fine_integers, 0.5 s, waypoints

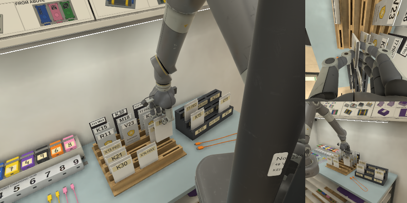R 498 243 203, 15 8 -99, 87 47 17, 1, tips 0 -14 176, 30 11 177, 0 11 178, -30 10 178. Camera -204 263 735, 85 2 -53, -5 -99 -11
49841,24340,20347,15573,26185,2272,99,0,-1376,17554,3034,1132,17746,0,1053,17824,-3035,1025,17762

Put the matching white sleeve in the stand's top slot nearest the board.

55559,20380,29200,15163,26333,2429,26,0,776,16490,3034,146,17361,0,-220,17323,-3034,-26,17286
